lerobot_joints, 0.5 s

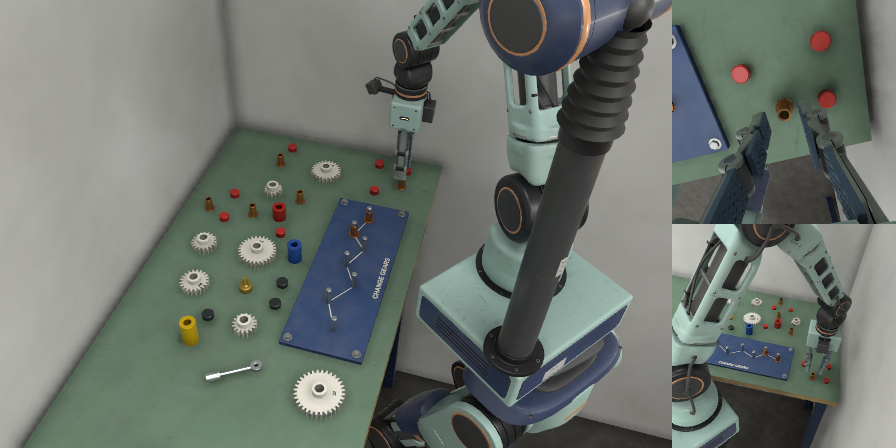R joints 19 22 8 122 -5 35 -45, 420 -81 63, 0 0 -100, 61 -79 0, 32. Torso joints 363. Camera -399 715 992, 57 -43 -70, -59 -81 2
{"j1.pos": 18.6, "j2.pos": 22.3, "j3.pos": 7.7, "j4.pos": 122.4, "j5.pos": -4.8, "j6.pos": 35.5, "j7.pos": -45.2, "grip.pos": 23, "t1.pos": 362.7}

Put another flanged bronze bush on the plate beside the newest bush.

{"j1.pos": 17.9, "j2.pos": 26.4, "j3.pos": 7.0, "j4.pos": 123.0, "j5.pos": -5.8, "j6.pos": 30.8, "j7.pos": -44.3, "grip.pos": 23, "t1.pos": 362.7}
